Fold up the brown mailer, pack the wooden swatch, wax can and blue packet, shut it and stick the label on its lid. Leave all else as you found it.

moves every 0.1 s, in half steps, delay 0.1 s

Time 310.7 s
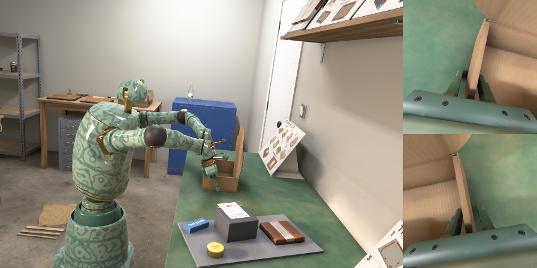C514 R535656603544590499498500400034e461586556 L538657666544590500499500400034e481599729

R502422501 L499424502
R500400500 L498400501
R498402501498496499500 L495402503502504501500
R499422504491476502500 L488416507511526505500
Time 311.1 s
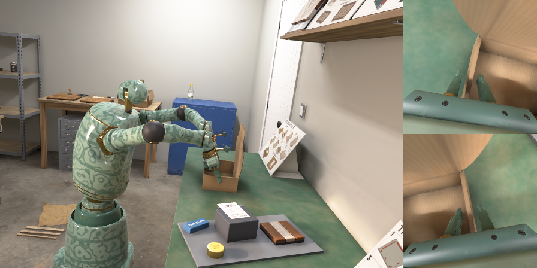C514 R535640603545589499499499400034e457579557 L538641666545589500499500400034e479589729

R497442510486452504466 L477434516520550510494
R494464521484442504500 L461462529524560511500
R488480534482440503500 L448484537524562511500
R486492542482438503500e509500511 L436496544524562511500
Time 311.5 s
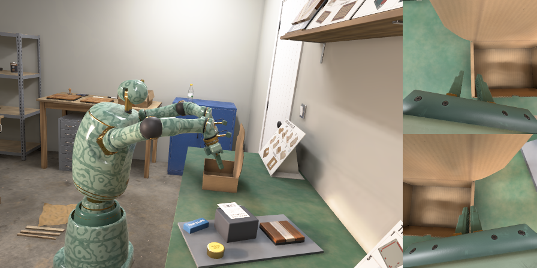C514 R534629607543590505533490406000e457579557 L531629670538592498464513408028e477586736

R483496545482438503500 L430500551523562513500
R481498547482440503500 L427502552523562513500
R480502550482438503500 L427502552523564513500
R481502553482438503500 L429502553526562511500
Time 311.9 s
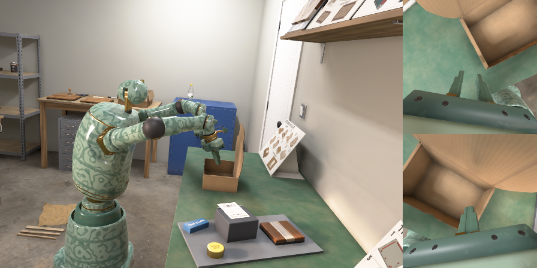C514 R531628616537592511571479432000e460579560 L517629680530596498425522437028e474586749

R479502552482440503500 L432502550524558511500
R479500552484440504500 L456500531514536508500
R480502550484438504500
R480502550482438503500 L498502501
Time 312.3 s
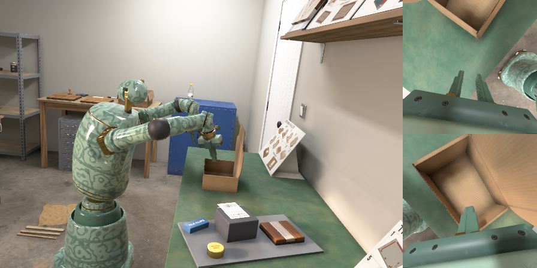C514 R527628628529595514593475474000e465581566 L506629688524597501408523468028e472586755

R480502550482440503500 L498502499502500501500
R478500550482440503500
R479500546484444504500
R488500530489464503500
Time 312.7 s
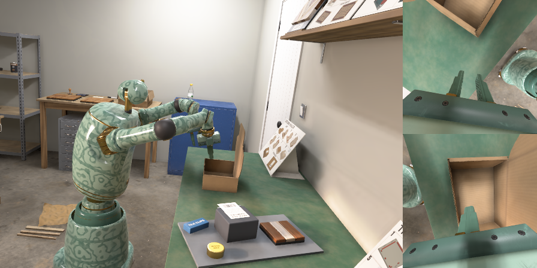C514 R522629638521597513595477520000e470582574 L505629688523597502408523469028e472586755

hold
hold
hold
hold
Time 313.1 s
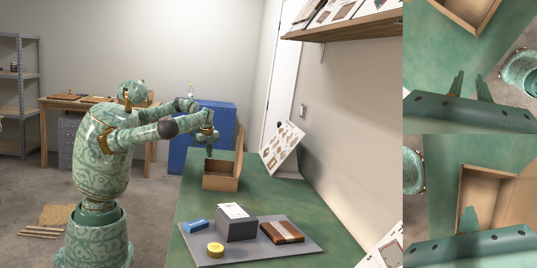C514 R521629641519598511592478531000e471582575 L505629688523597502408523469028e472586755

hold
L498498501
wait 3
B500498500
B502493500
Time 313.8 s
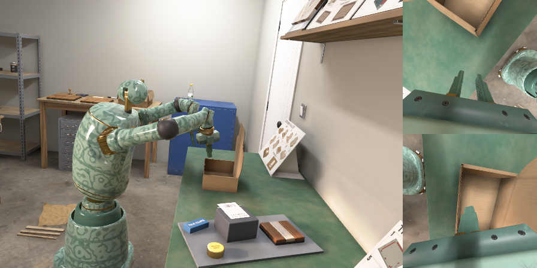C514 R521629641519598511593478531000e471582575 L505629688523597502408523468028e472586755

B504486500
B507479499
B509472499
B510465499
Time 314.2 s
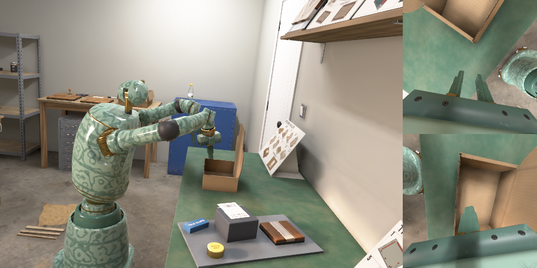C514 R524629632519598511593478531000e473582566 L508629680523597502408523469028e474586746

B512458499
B514452499
B516447499
B517443499
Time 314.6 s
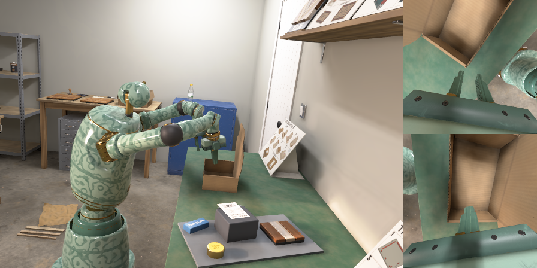C514 R530629611519598511593478530000e478582546 L514629659523597502408523469028e480586726

B518439499
B519436499
B519433498
B520432498
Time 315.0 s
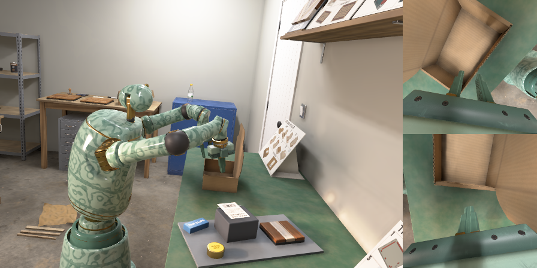C514 R537629583519598511593478530000e486582518 L522629631523597502408523469028e488586698

B520431498
B520431499
B520432499
B520434498
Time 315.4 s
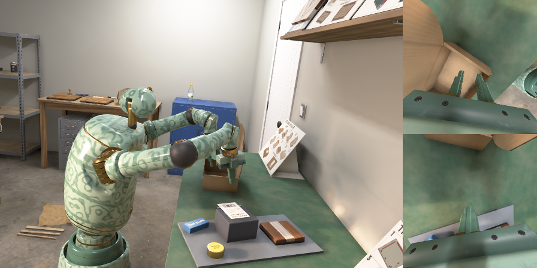C514 R545629553519597511593478530000e494582488 L530629600523597502407523470028e497586668

B519436498
B518440499
B516444499
B515449499
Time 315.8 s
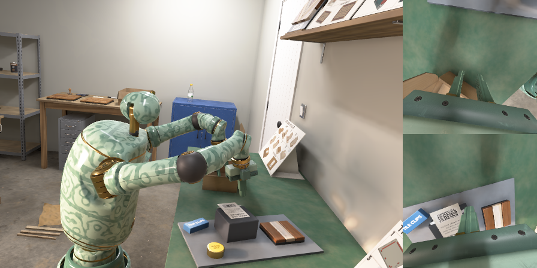C514 R553629526519597511593478529000e500582461 L537629574523597502407523470028e505585641

B514454499
B512460499
B510466499
B508473499
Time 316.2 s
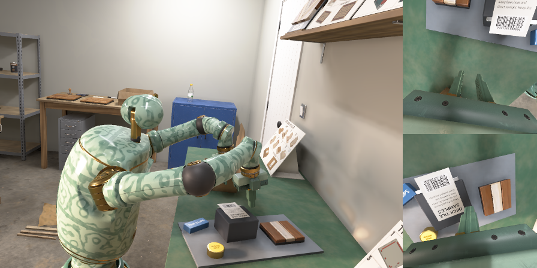C514 R557629507519597511593478529000e505582443 L542629555523597502407523470028e510586623

B506480500
B503488500
B501495500
hold
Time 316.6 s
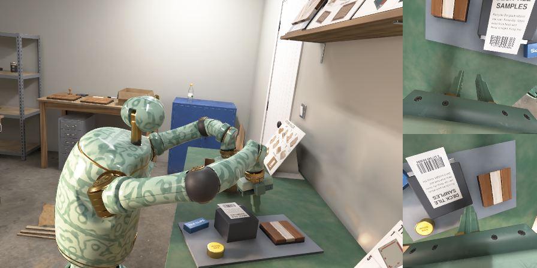C514 R559629501519597511593478529000e506582437 L544629549523597502407523470028e511586617

hold
hold
hold
hold
